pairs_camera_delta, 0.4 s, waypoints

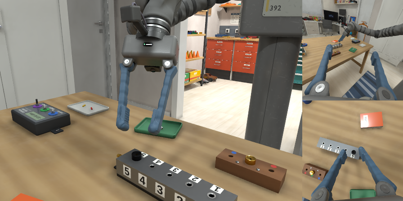R -21 40 403, -15 96 -25, -97 -9 24, 40. L 545 -186 520, -100 7 -4, -6 -29 96, 124. Camera 260, 1 -95 -30

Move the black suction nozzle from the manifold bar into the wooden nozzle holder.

R: position x=-4 y=+39 z=-3 rotation rx=-0.1 ry=-0.1 rz=+0.0 grip=-12
